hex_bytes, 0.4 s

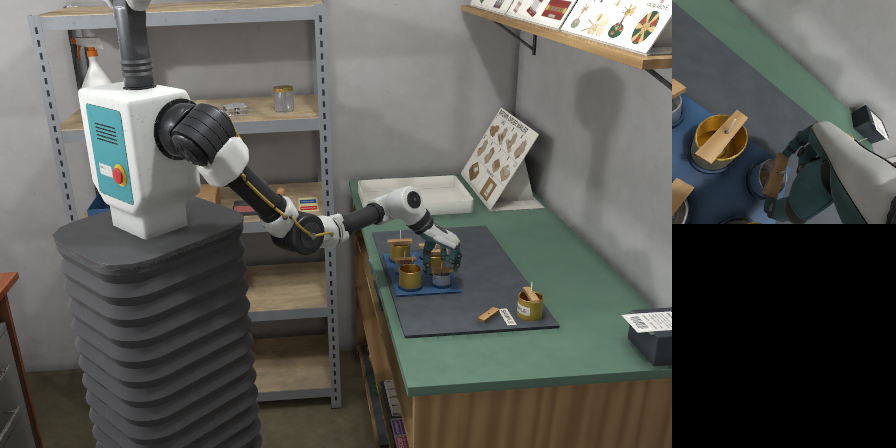R 255 785 1629, 0 100 -1, 100 0 7, 37, tips 14 10 124, 15 78 125, 6 45 64, -10 42 58, -22 41 52. Base. Camera 850, -1 37 93, 100 3 0

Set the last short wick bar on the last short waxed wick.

7FA805827800800800C618127ED80380680C801800800800800800800800800800800800800
